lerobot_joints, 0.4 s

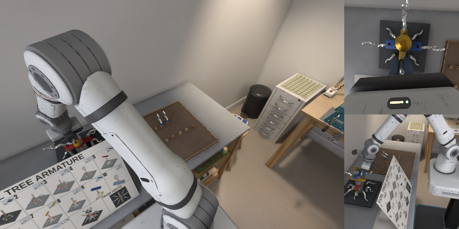R joints -24 32 106 -12 25 -154, 601 222 173, 30 4 -95, 14 -99 0, 13. Torso joints 529. Base. Camera -10 104 781, 57 -39 -72, -57 -82 0
{"j1.pos": -24.2, "j2.pos": 32.1, "j3.pos": 106.4, "j4.pos": -12.2, "j5.pos": 24.8, "j6.pos": -153.7, "grip.pos": 12, "t1.pos": 528.8, "forward.pos": 0.0, "left.pos": 0.0, "turn_left.pos": 0.0}

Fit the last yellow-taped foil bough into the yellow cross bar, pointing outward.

{"j1.pos": -24.1, "j2.pos": 32.9, "j3.pos": 106.1, "j4.pos": -12.4, "j5.pos": 24.3, "j6.pos": -153.5, "grip.pos": 11, "t1.pos": 528.8, "forward.pos": 0.1, "left.pos": 0.0, "turn_left.pos": 0.0}
